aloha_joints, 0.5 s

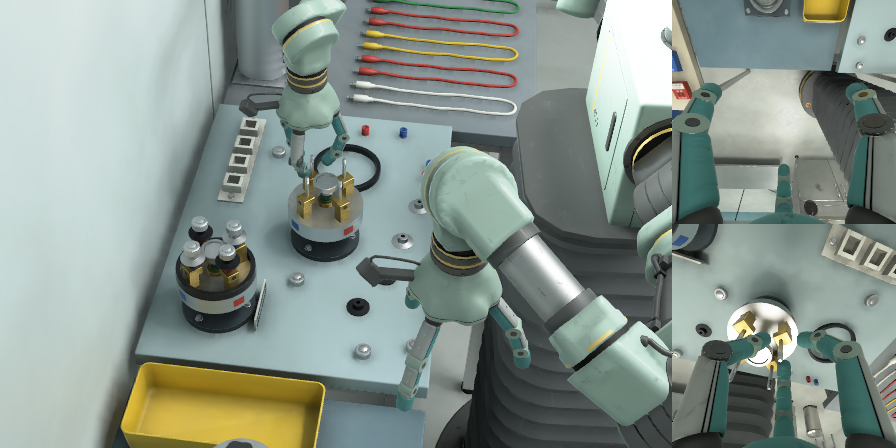R joints 98 26 -105 94 -111 95 -35, 514 -111 142, -2 -1 -100, -30 -95 1, 35, tips 0 -26 147, 22 13 147, -22 13 147. L joints 126 78 -95 119 -128 148 -79, 329 412 329, 0 0 -100, 45 -89 0, 142, tips 0 82 147, 71 -41 147, -71 -41 147. Torso joints 385. Base. Camera 429 1178 1266, 2 -71 -70, -100 -5 2
[2.202, 1.363, -1.655, 2.071, -2.239, 2.589, -1.382, 1.00, 0.000, 0.082, 0.147, 0.071, -0.041, 0.147, -0.071, -0.041, 0.147, 1.716, 0.451, -1.825, 1.640, -1.934, 1.658, -0.609, 0.25, 0.000, -0.026, 0.147, 0.022, 0.013, 0.147, -0.022, 0.013, 0.147, 0.385, 0.000, 0.000, 0.000]

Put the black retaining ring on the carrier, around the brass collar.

[2.203, 1.363, -1.654, 2.073, -2.239, 2.590, -1.381, 1.00, 0.000, 0.082, 0.147, 0.071, -0.041, 0.147, -0.071, -0.041, 0.147, 1.797, 0.520, -1.820, 1.701, -1.899, 1.713, -0.650, 0.48, 0.000, -0.046, 0.147, 0.039, 0.023, 0.147, -0.040, 0.023, 0.147, 0.385, 0.000, 0.000, 0.000]
